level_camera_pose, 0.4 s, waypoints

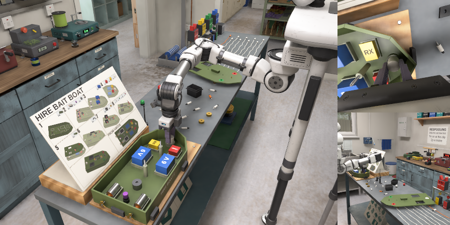R -7 734 932, -1 100 1, 45 0 89, 30. Base. Camera 790, -1 55 84, 100 2 0
R498683483499600501545500589030 B500500500

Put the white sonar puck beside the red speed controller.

R498686483499600501545500589045
